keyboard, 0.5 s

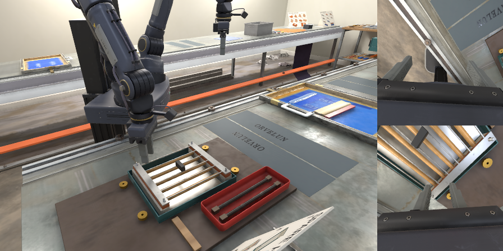R -137 415 583, 0 100 0, -17 0 -99, 36. L 149 213 1111, 0 100 0, -13 0 -99, 110. Base. Camera 544, -1 48 88, 100 3 0

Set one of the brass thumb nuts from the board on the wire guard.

R> a78 f33 s13 q39
